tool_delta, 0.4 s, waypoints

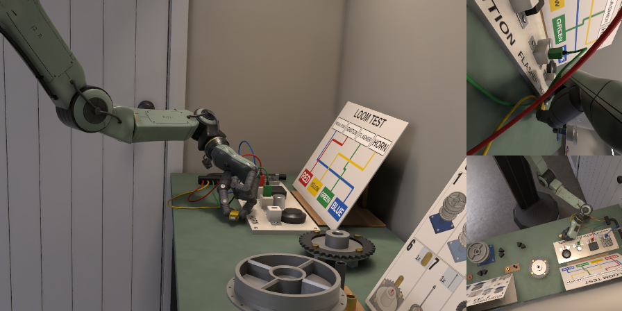R 26 402 1281, -12 71 -69, 98 0 -17, 6, tips 19 38 148, 21 73 150, 8 53 83, -13 48 75. Base. Camera 431, 1 20 98, 100 -5 0

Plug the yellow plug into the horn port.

R476501479500525495494t502515495i502486496m500500495r500501495 B500500500
